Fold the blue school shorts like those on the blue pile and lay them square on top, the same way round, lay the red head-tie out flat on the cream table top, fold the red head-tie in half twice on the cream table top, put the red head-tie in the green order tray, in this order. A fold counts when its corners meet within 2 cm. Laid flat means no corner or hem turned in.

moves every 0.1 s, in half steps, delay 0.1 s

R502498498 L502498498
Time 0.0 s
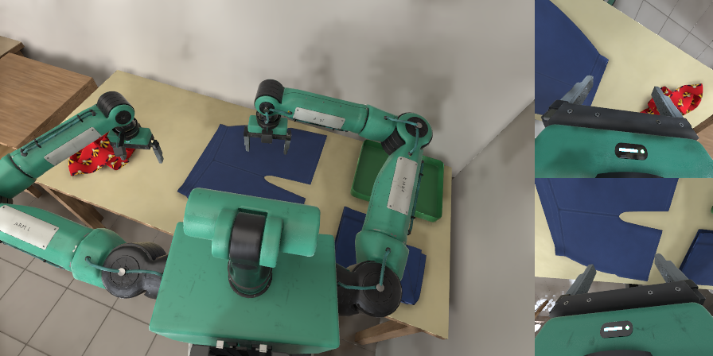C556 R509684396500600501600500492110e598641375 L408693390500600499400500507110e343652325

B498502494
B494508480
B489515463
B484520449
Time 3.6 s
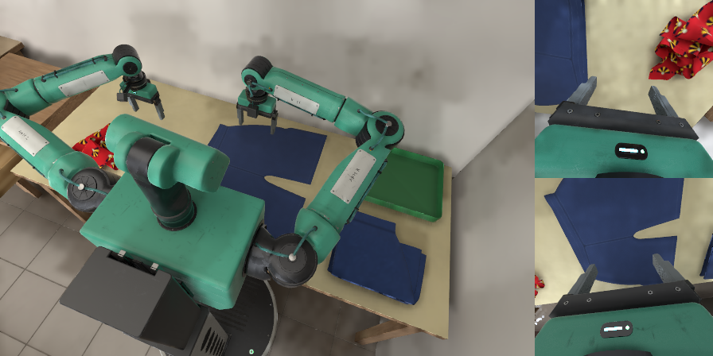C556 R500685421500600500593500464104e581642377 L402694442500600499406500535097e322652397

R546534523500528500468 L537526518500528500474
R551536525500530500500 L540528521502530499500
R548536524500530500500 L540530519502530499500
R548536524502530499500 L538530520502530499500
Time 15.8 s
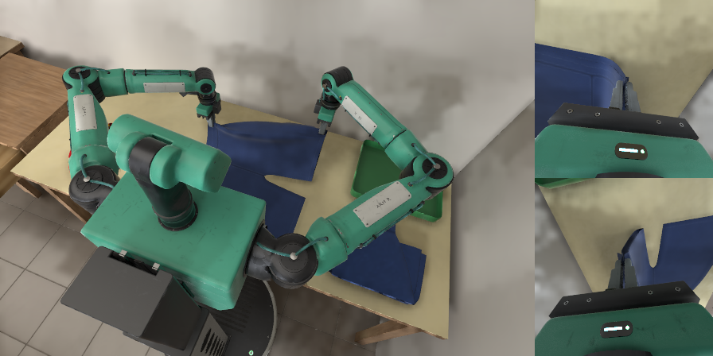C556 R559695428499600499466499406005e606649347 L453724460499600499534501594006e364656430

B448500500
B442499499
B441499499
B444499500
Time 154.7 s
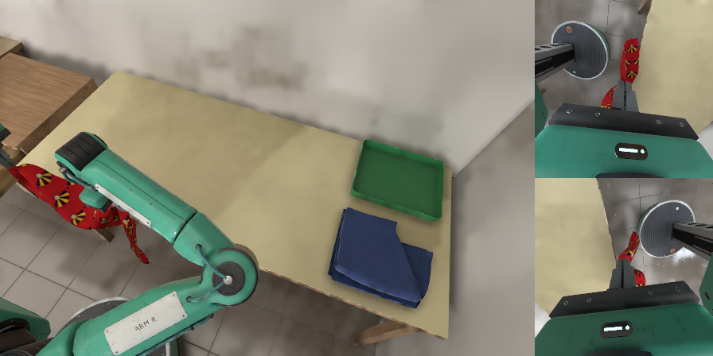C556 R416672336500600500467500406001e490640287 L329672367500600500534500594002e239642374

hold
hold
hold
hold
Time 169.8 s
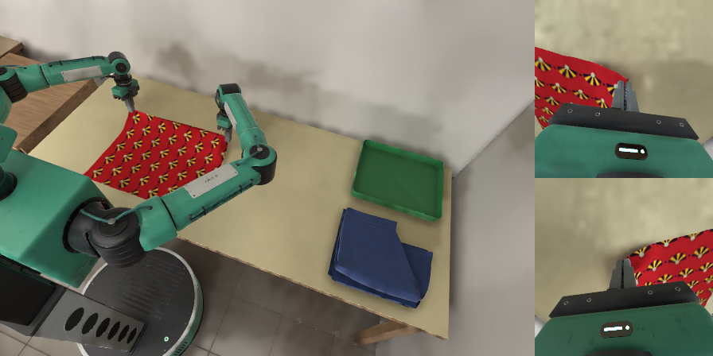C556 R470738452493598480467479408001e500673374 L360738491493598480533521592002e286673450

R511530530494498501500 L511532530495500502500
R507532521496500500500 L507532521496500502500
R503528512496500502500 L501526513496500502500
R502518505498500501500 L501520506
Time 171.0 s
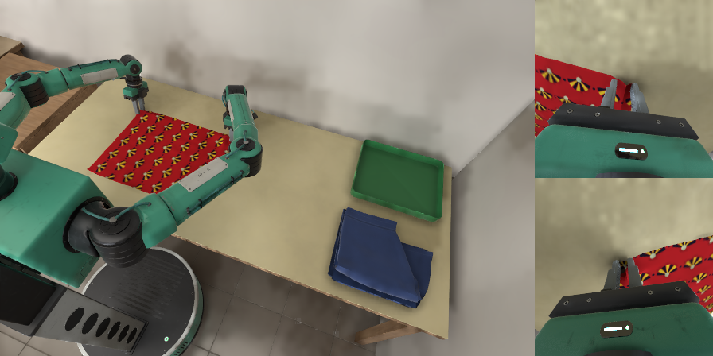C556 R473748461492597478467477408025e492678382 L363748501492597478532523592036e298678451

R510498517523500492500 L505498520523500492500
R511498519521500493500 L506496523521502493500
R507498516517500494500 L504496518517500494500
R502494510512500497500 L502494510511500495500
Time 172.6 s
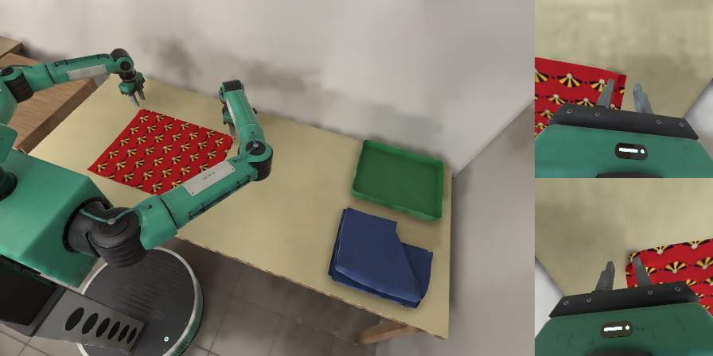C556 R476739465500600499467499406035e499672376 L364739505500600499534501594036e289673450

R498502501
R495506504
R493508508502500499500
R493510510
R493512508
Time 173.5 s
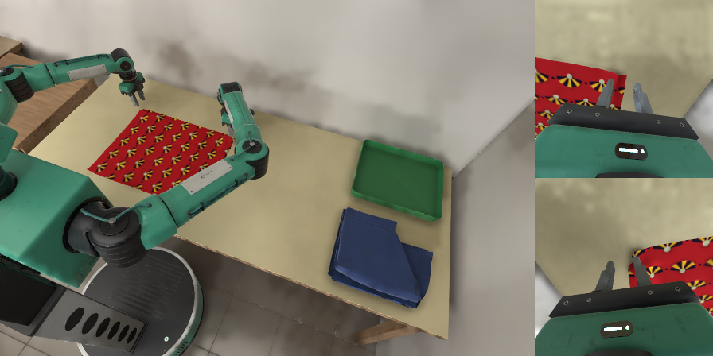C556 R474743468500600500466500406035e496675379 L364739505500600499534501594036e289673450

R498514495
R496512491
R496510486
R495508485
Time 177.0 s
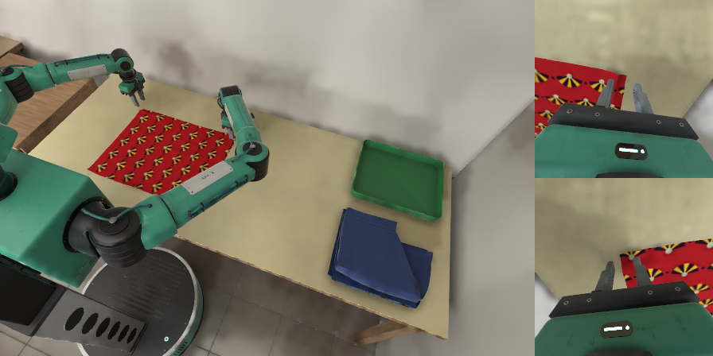C556 R474745467500600500466500406035e496676378 L364739505500600499534501594036e289673450

R490470487
R491480491
hold
L499498498
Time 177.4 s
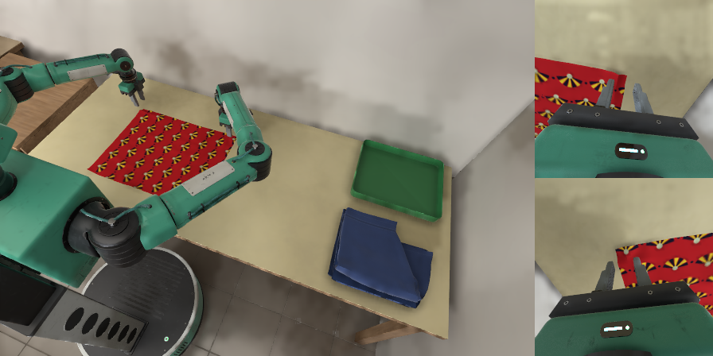C556 R472740465500600500466500406035e498673376 L364739505500600499534501594036e289673450

hold
hold
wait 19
R501498497500504500492 L501498497502494499492
R501500497500512500500 L501500497502488499500
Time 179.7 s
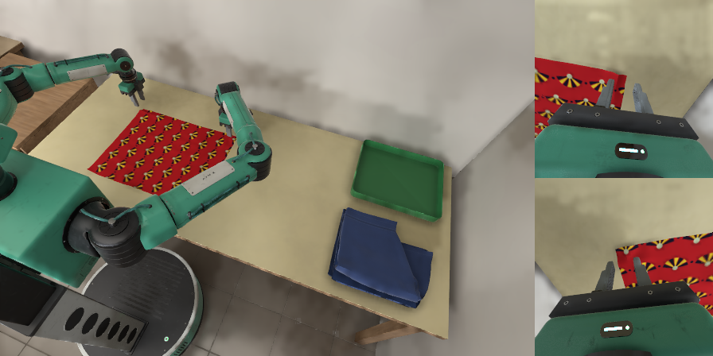C556 R472740465500600500466500406035e498673376 L364739505500600499534501594036e289673450

R501502497500520500500 L502502495500480500500
R501502497500524500500 L504504494500476500500
R500502496500526500500 L504504494500474500500
R500502496500528500500 L503504492500472500500
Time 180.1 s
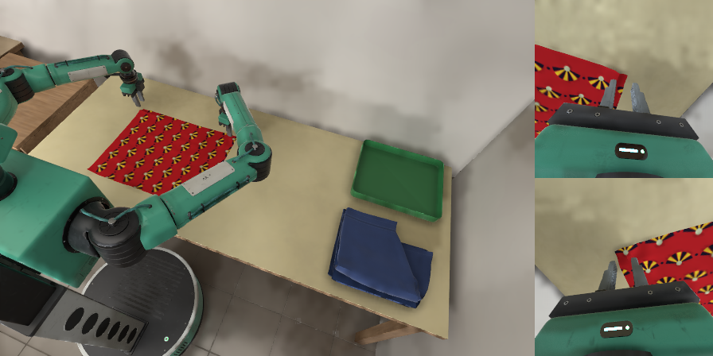C556 R473741465500600500454500411027e498674376 L364740505500600500521500598028e289674450

R501502497500528500500 L503504492500472500500
R501502497500526500500 L502504495500474500500
R500502496500526500500 L502504495500474500500
R500502496500528500500 L504504494500472500500
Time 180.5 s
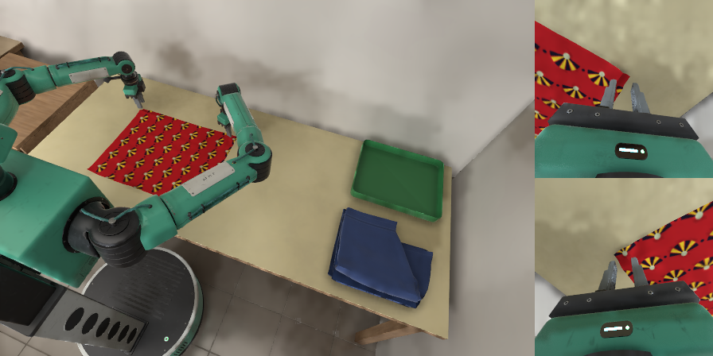C556 R473742465500600500435500424027e498675376 L365741504500600500498500600028e289675450

R500502496500528500500 L504504494502472499500e507500501
R501504497500526500500 L504504494502474499500
R501502497500526500500 L502502495500474500500
R501502497500526500500 L503504492500474500500
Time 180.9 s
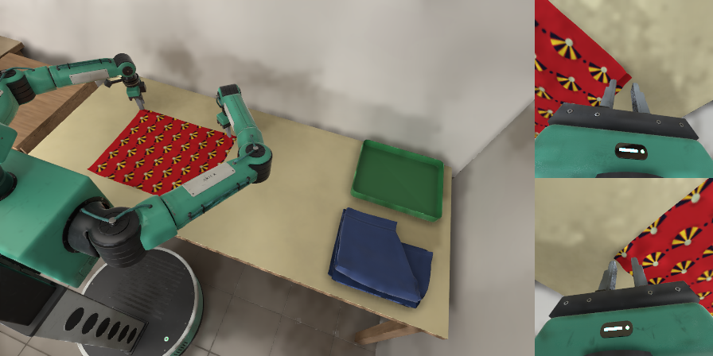C556 R473743465500600500422500437027e498675376 L366742503500600500479499598028e289675450

R501502497500524500500 L504504494500476500500
R500500496502520499500 L502502495500478500500
R500500496502516499500 L500500496500484500500
R501500497500512500500 L500500496500490500500
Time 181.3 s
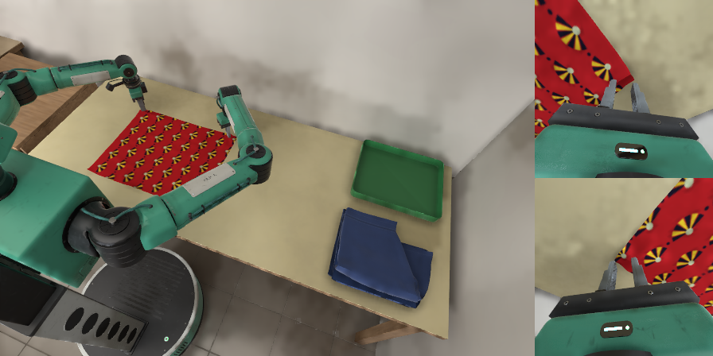C556 R473744464500600500411500454027e499676375 L367744502499600500460500592028e290676450

R499498498
L499498498500498500500
L499498498
hold
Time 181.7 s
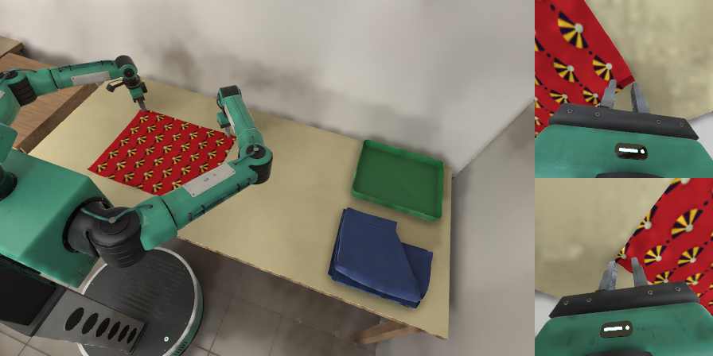C556 R473744464500600500410500457027e499676375 L367744502499600500457500590028e290676450

R499500498 L499500498
R499510498 L499510498
R497520497499500498500 L499520498501500497500
R497526497 L499526498
R497524497 L497524499
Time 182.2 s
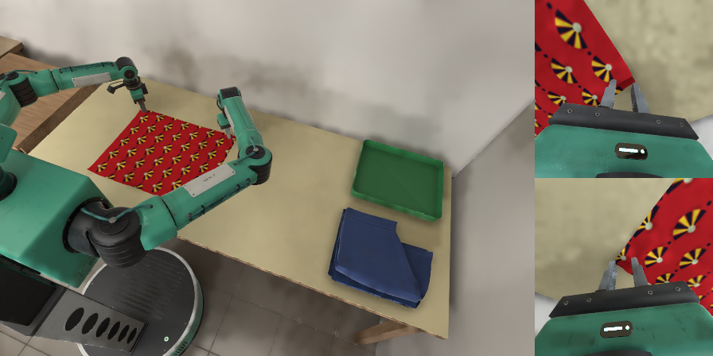C556 R473746464500600500410500457027e498677376 L367746502500600500457500590028e290678450

R497514497 L499514498
hold
hold
R499498498
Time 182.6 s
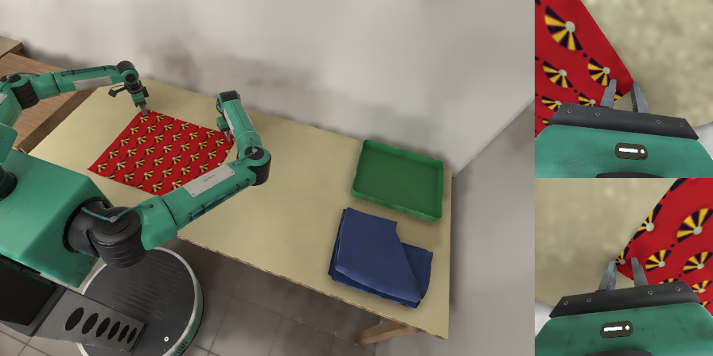C556 R473750464500600500410500457027e497679376 L367750502500600500457500590028e290680449

R499502498 L499500498
R499504498 L499504498
R499504498 L499506498
R499506498
hold
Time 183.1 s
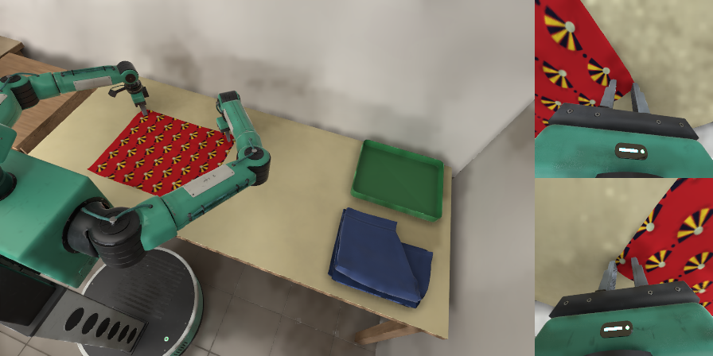C556 R473750464500600500410500457027e497679376 L367750502501600501457500590028e290680449

R499506498500500500500 L499506498
hold
hold
R498506496500500500492 L500506496500500500492
R496504495 L501506493
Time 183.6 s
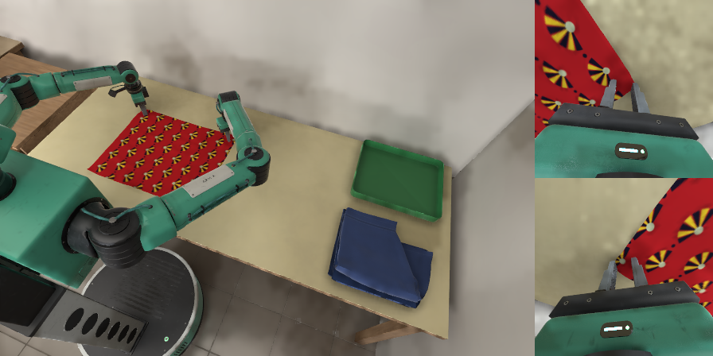C556 R473750464501600500410501457027e497679376 L367750502501600500457500590028e290680449

R492506493500500500492 L500506491500500500492
R490506493 L503506488
R490504493498500501495 L503504488500500500495
R490504493 L504504489
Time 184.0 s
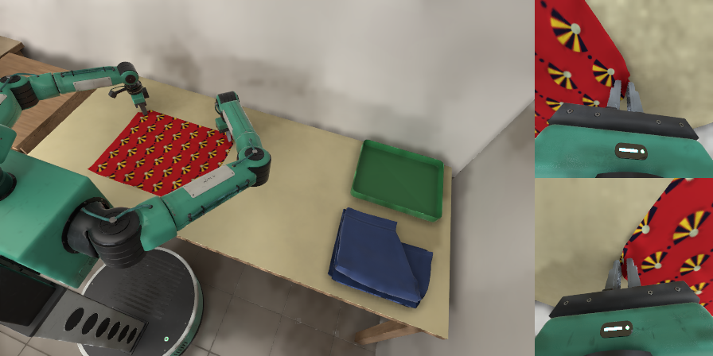C556 R471750464501600501410501457004e498679376 L368750501501600501457500590004e290680449

R493506494500500500497 L501504493498500501497
hold
L500506496
R498506496
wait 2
R498496496 L500496496
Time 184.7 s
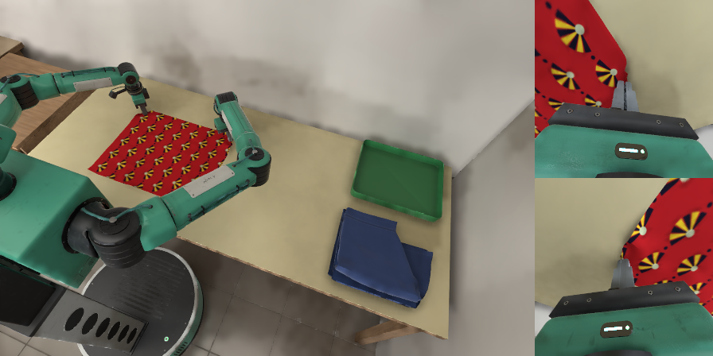C556 R470750463501600501410501457000e498679376 L368750500500600500457500590002e290680449

R498488495 L499488494
R498480496 L498480496
R498476496 L498476496
R498484496
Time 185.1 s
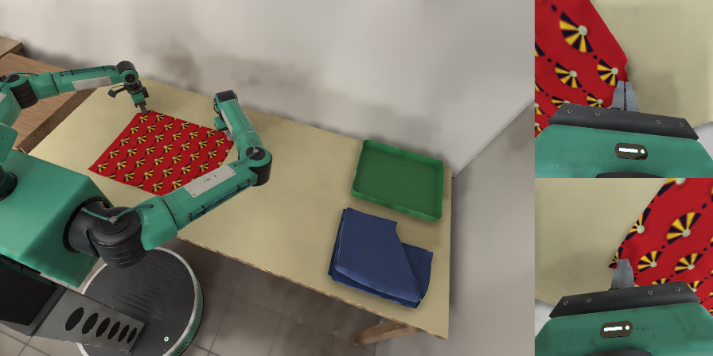C556 R470748463500600500410501457000e498678375 L368748499500600500457500590002e289679449

hold
hold
L499498498
R501498497500500500537
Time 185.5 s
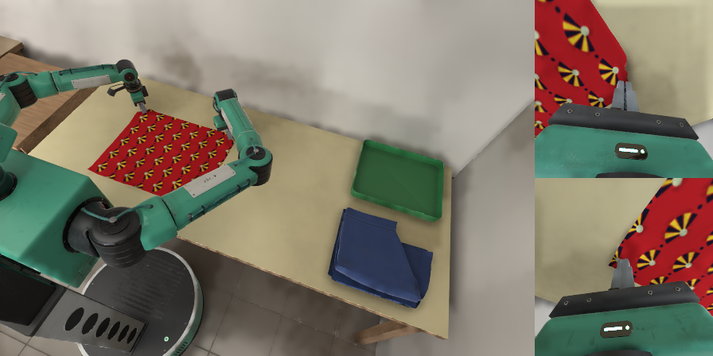C556 R470747463500600500410501457000e499678375 L368747499500600500457500590002e289679449

R502498499
R503500501
R501500502
R501500502
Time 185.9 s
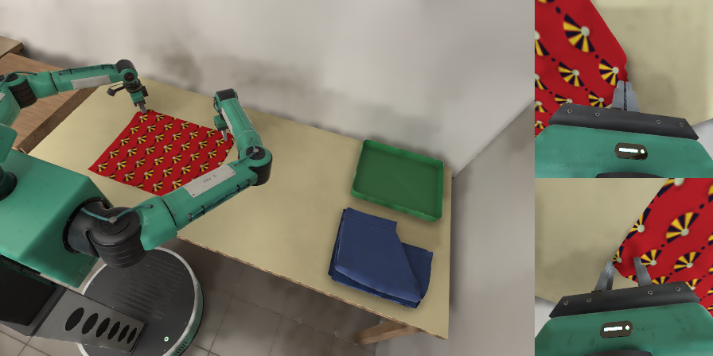C556 R470747463500600500410500457037e498678375 L368747499500600500457500590002e289679449

hold
hold
hold
R499510498498500501500
R500520500
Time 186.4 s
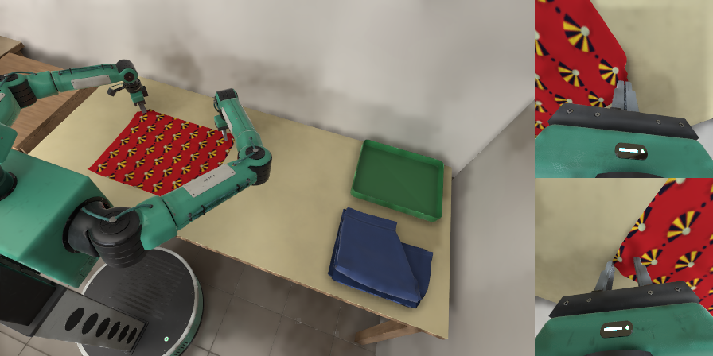C556 R471747463500600500410500457037e498678375 L368747499500600500457500590002e289679449

R500516500
R499502498
hold
hold
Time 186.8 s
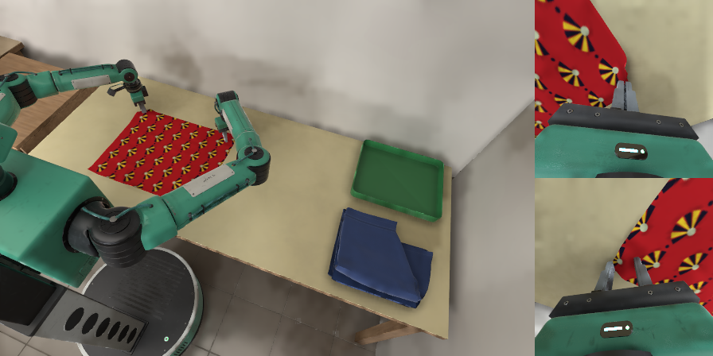C556 R471750464500600499410500457037e497679376 L368747499500600500457500590002e289679449

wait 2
R499502498
R499504498
R499506498
hold
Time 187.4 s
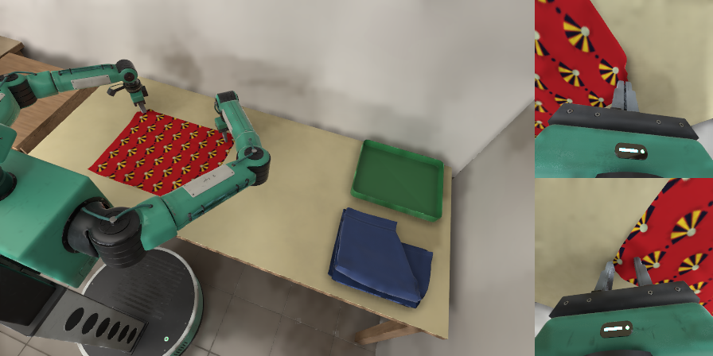C556 R471750464500600500410500457037e497679376 L368746499500600500457500590002e289679449

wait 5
R499506498500500500500
R499504498
hold
hold
R498504496500500500492
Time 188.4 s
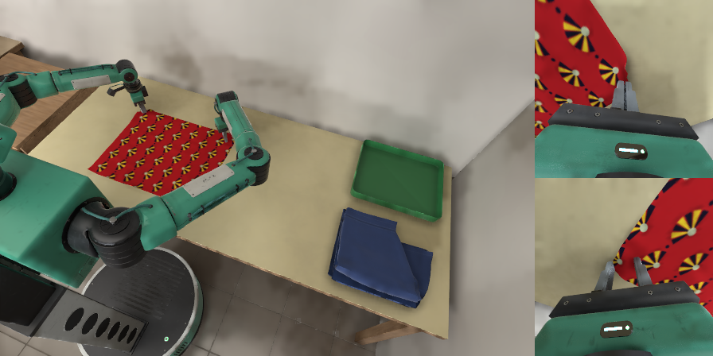C556 R471750464501600500410500457037e497679376 L368747499500600500457500590002e289679449

R496504495
R495506494500500500492
R495506494
R495504494500500500492
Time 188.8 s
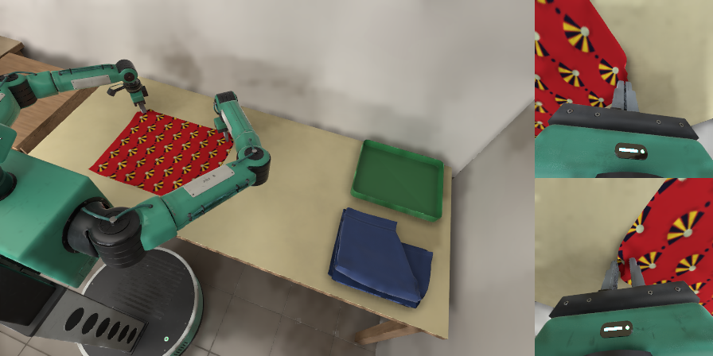C556 R470750463501600500410501457021e497679376 L368747499500600500457500590002e289679449

R492506493
R495506494498500501495
hold
R498506496500500500497
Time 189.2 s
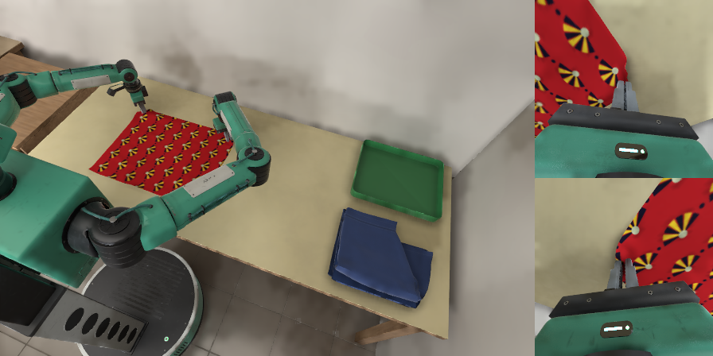C556 R469750463500600500410500457007e498679376 L368746499500600500457500590002e289679449

hold
R500506496500498500497
hold
hold
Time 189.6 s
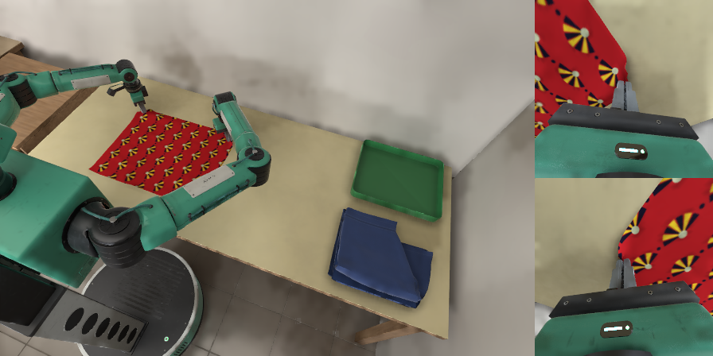C556 R469750463500600501410501457002e498679376 L368747499500600500457500590002e289679449

R499492494 L500488496502502499500
R497476493498496501500 L499476494502504499500
R496454491498494501500 L496462491500506500500
R495442485500492500500 L495454485500508500500
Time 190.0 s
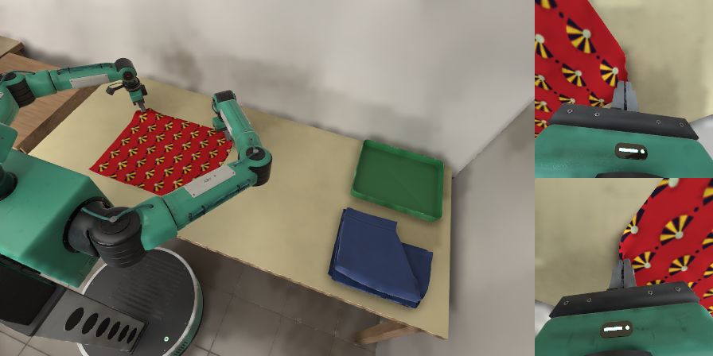C556 R468747462500600500411500455002e498678375 L368744499501600501459500591002e288678449

R493440481500490500500 L493450481500510500500
R490442478498488501500 L492450477500514500500
R488446475498482501500 L490450474500520500500
R487450471500476500500 L488452468498524501500e481476498
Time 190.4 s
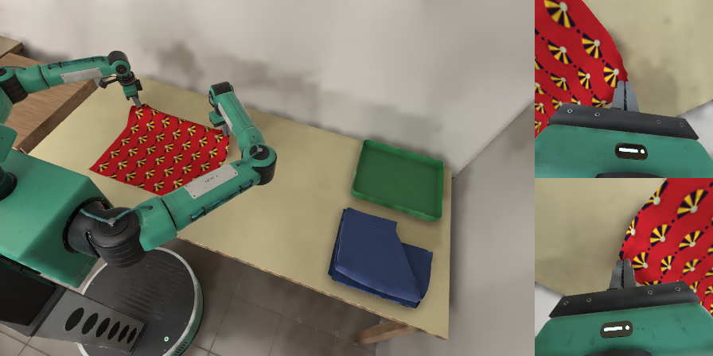C556 R467735458500600500415500448002e501673373 L366733495501600501468499595002e284674449

R485450463500472500500 L489450461498528501500e479474497
R484452459498472501500 L485450458500528500500e476476496
R482458456498472501500 L485456454500528500500
R482462456500472500500 L484458455500528500500
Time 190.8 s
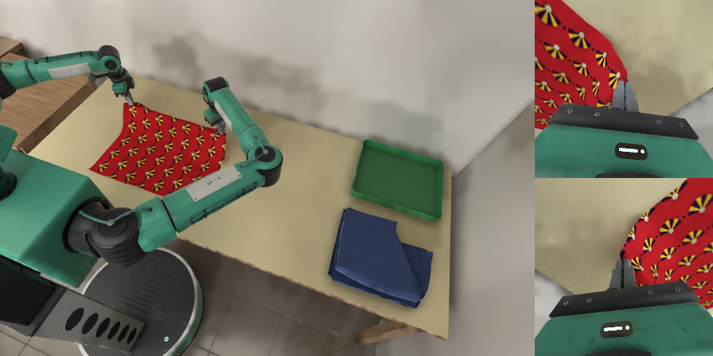C556 R463724450500600500427500431002e505668368 L363723486501600501488499599002e278668448

R483470457500472500500 L484468457498528501500
R484474461498472501500 L485474458498528501500
R484480461498472501500 L486478460500528500500
R485484463500472500500 L488482464500526500500
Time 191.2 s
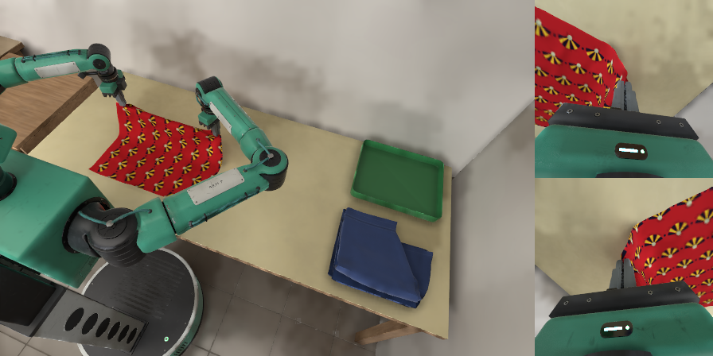C556 R460719443500600500442500419002e509665364 L360717478501600500507500600002e272665446

R486486465500474500500 L489486466500526500500
R489490470500478500500 L490490469500522500500
R492494477498484501500 L491494476498516501500
R493496485498490501500 L494496483498512501500
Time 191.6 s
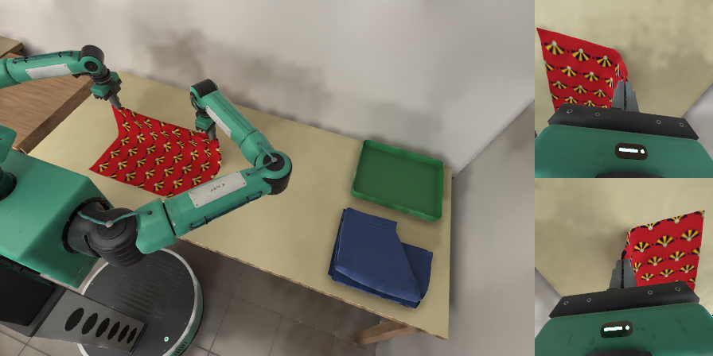C556 R457716435500600500459500409002e511664360 L358714471501600500526499596002e268665444

R497498493500494500500
R498498496
hold
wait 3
B496500500
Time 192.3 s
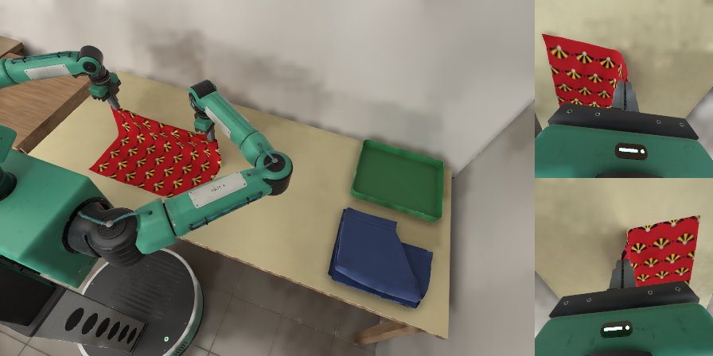C556 R457716434500600499463500407002e511664359 L357714469501600500530500595002e267664444

B483500500
B468500500
L494492487 B458500499
L495492489 B458500499
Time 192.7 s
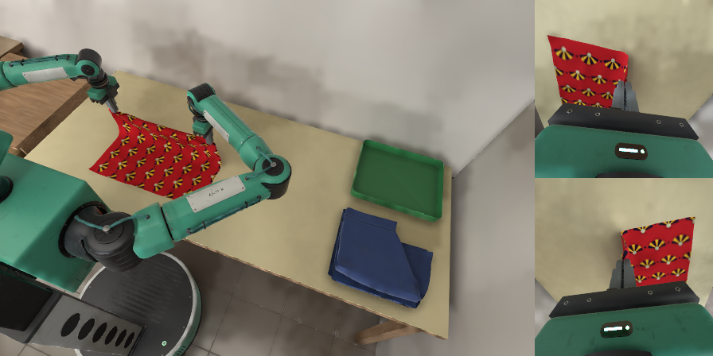C556 R454717428500600499463499407002e509664353 L355715464500600499530501595002e264664437

B469500500
B485500500
hold
hold
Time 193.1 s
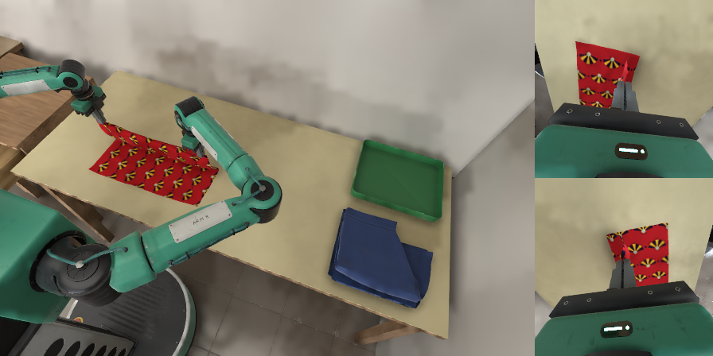C556 R449715413501600500462500407002e504664340 L350713449501600500530500595002e260665425

hold
hold
hold
hold
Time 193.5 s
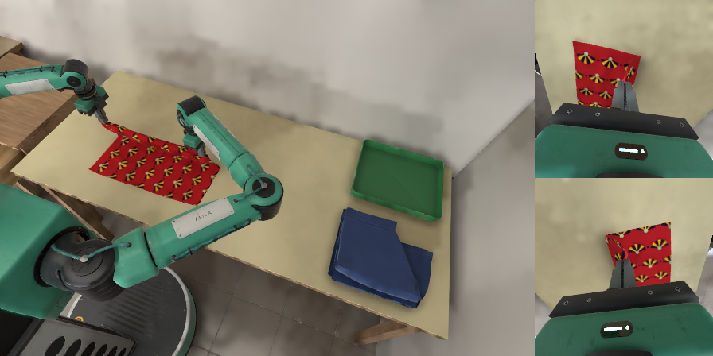C556 R450716414500600499463500407002e505664340 L350714450501600500530500595002e260665425

hold
hold
hold
hold
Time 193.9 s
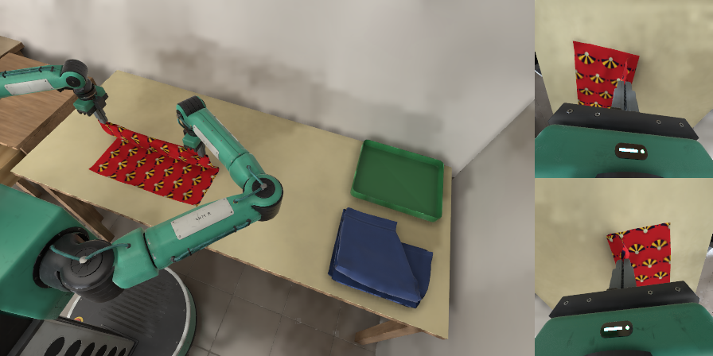C556 R450716415500600499462499407002e504664340 L351714450501600499530500595002e260665425

hold
hold
hold
hold
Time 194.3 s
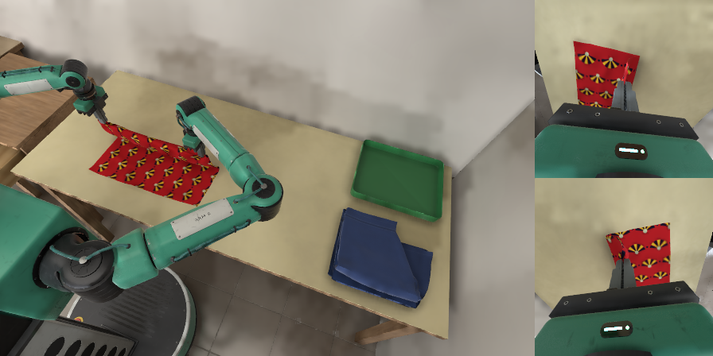C556 R450716414500600499462500407002e504664340 L350714450501600500530500595002e260665425

hold
hold
hold
hold
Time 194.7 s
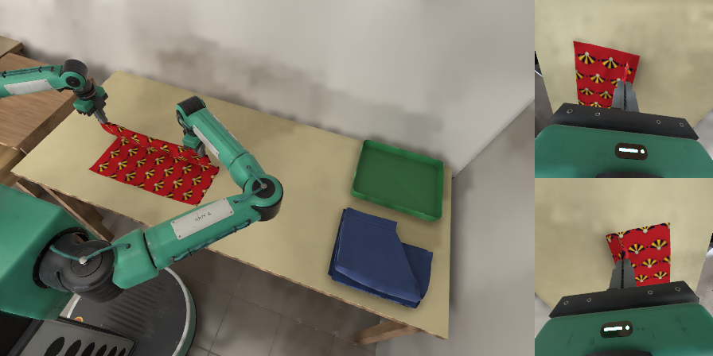C556 R450716414500600499462500407002e504664340 L350714450501600500530500595002e260665425

R496500491503494501500 L498500490502506499500
R494502483506488499500 L494502483505512497500
R491506476511482499500 L490506474508518494500
R488508468513476500500 L489510466509524491500
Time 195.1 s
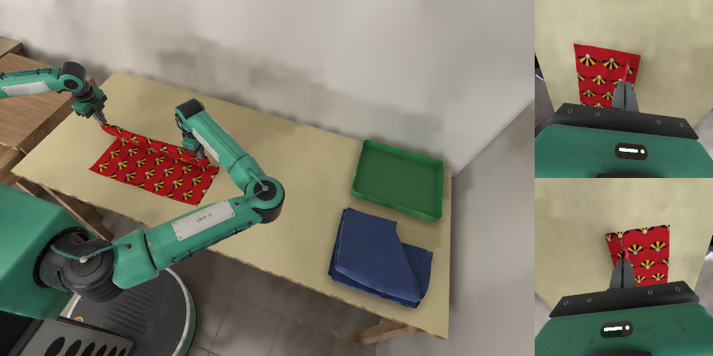C556 R449716413500600502467502406002e505665338 L350714449501600501534498594002e258665424

R487512466513474500500 L486514465512526492500
R488516468513474500500 L487516466512526492500
R488518470513472500500 L489518466510526493500
R488518470513472500500 L489520466510526493500
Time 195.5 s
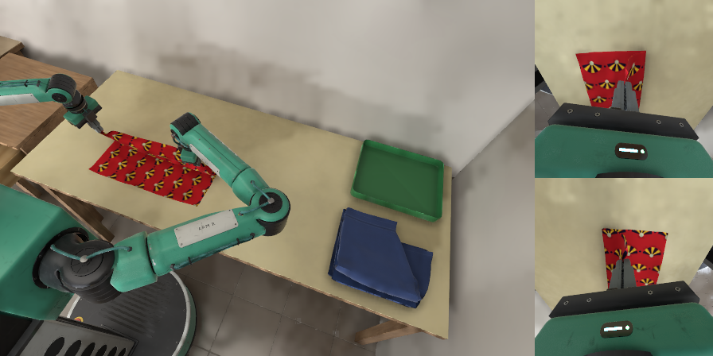C556 R446720406499599513487513402002e509667331 L347718441509599509553487584002e251667420

R488520470513474500500 L486522465511526491500
R487522473513476500500 L486524465511526491500
R487524473514476502500 L486526465510526489500
R487528473517476503500 L485530463509524487500
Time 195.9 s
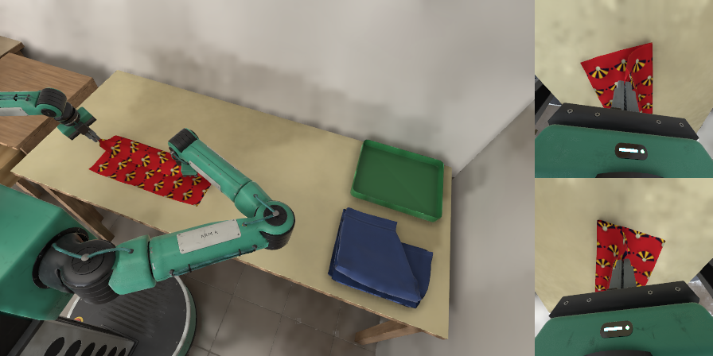C556 R444725400495597522506523403002e512669323 L344723434518597515567477571002e243670415

R487532473517476503500 L482534462511524486500
R486534475517476503500 L483536464512524488500
R487538477518476505500 L484540465512524488500
R490540478518476505500 L486542469511524486500
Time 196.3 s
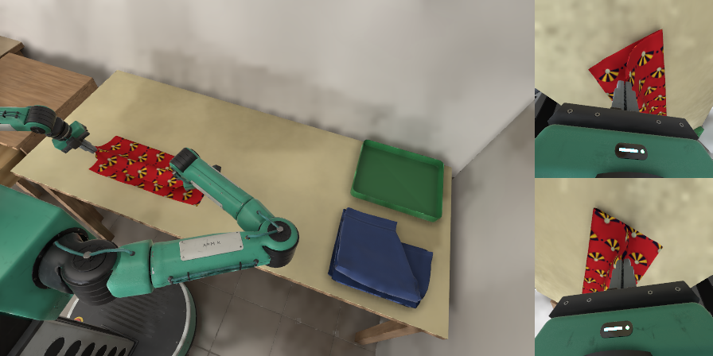C556 R441732395488594533523535409002e514673314 L341732426530594518576465555002e233673407

R493542479517480503500 L488544475509520487500
R493542481514484502500 L490544478510516489500
R495540485512488501500e504510474 L492542484509512491500
R499538487510492502500e501506482 L494538487507508492500
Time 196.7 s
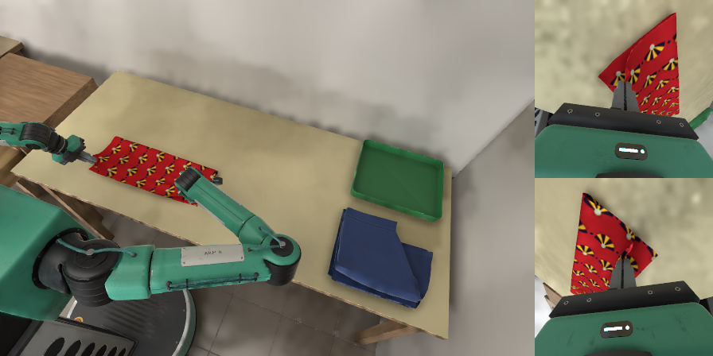C556 R439741391481589541534546418002e515678305 L338742421541589520579454541002e225676399

R500530491507496501500e500508487 L496530491504504494500
R499520494504498500500 L496520495503502497500
R497510495504498500500
L499502498
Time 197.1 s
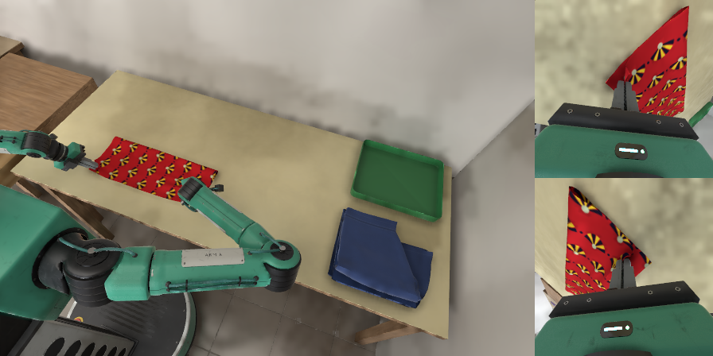C556 R439747389479587545537550421002e515679301 L338748420545587521578450537002e223677396

R499500498
hold
hold
hold
R501498497494500496540 L499498498498500505540
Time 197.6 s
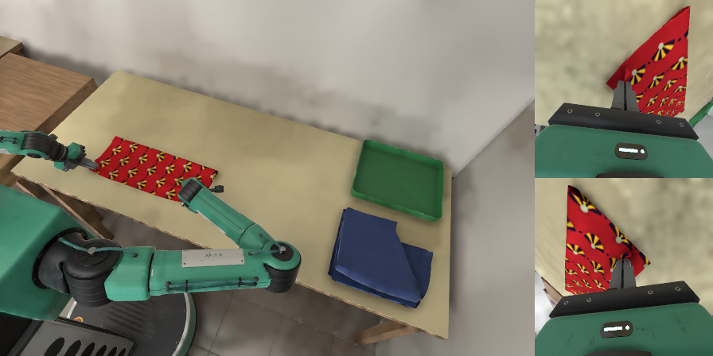C556 R439748389478586546537550422002e515680301 L338748420545587521578450538002e223678396

R502496499486500493540 L499496498495500513540
R500496500478500490540 L500496500491500519540e529496535
R501500497472500487530 L500498500488502526536
R502504495472500487500 L499498498487502528500
